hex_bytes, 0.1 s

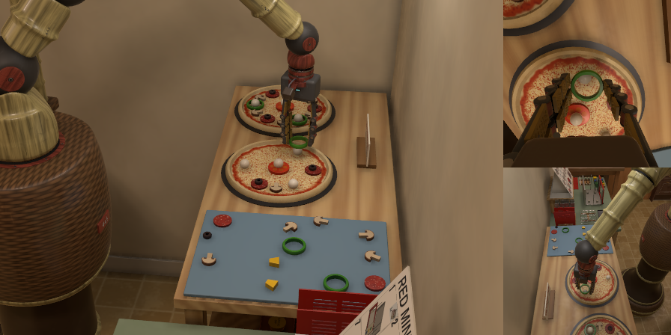R 122 969 1591, 1 100 0, 92 -1 -39, 51. Base. Camera 1042, 0 56 83, 100 0 0

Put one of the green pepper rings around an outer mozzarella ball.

7FB7FA80D8057FD80C9CD800800800
